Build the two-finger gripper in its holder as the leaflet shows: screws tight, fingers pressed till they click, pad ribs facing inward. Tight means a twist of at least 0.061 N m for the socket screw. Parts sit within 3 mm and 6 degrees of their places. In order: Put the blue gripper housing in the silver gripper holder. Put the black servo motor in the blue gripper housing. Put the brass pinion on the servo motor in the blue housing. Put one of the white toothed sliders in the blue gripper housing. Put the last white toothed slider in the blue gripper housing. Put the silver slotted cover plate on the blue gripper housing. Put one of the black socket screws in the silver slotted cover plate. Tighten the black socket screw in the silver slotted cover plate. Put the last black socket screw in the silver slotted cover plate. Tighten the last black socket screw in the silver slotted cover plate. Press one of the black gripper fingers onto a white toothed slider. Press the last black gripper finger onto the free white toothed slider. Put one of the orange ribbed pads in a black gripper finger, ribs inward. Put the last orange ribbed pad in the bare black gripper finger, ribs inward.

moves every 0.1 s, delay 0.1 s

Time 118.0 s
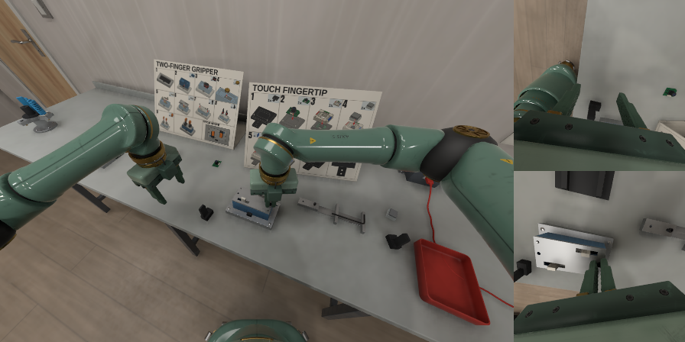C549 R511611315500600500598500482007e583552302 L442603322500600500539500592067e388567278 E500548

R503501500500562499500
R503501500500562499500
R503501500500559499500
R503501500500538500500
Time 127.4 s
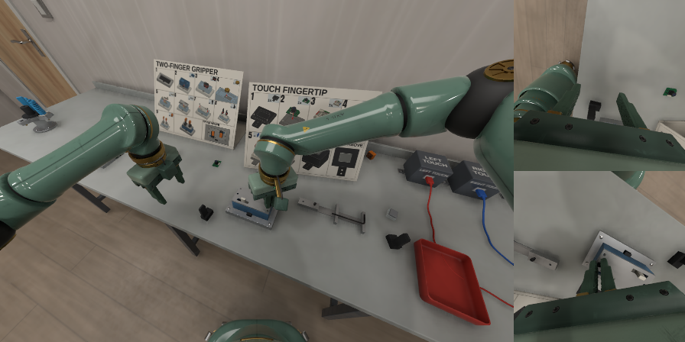C549 R511611315500600500401500487007e578529303 L442603322500600500539500592067e388567278 E500548

R501500500500562501500
R501500500500561501500
R501500500499560501500
R501500500499561500500
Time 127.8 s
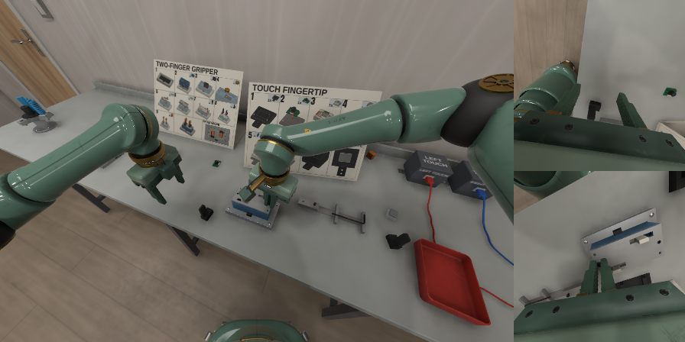C549 R511611315500600500421500561007e579532304 L442603322500600500539500592067e388567278 E500548

R501500500500561500500
R501500500500561500500
R501500500500561500500
R501500500500562500500
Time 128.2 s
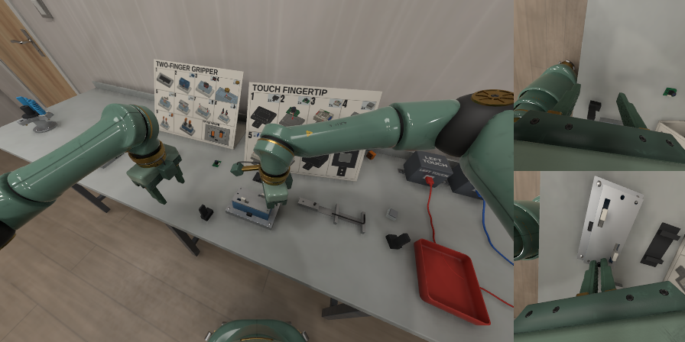C549 R511611315500600500497500600007e581537304 L442603322500600500539500592067e388567278 E500548

R502500500500561500500e505518498
R502500500500561500500
R502501500500561500500
R502501499500561500500
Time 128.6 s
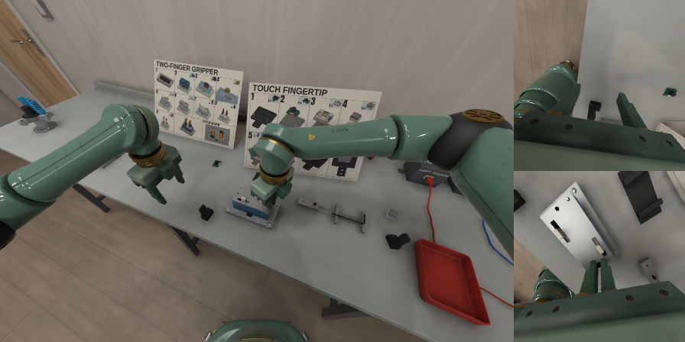C549 R511611315500600500583500556007e583546303 L442603322500600500539500592067e388567278 E500548

R502501499500561500500
R502501500500561500500
R502501500499561499500
R502501500499561500500
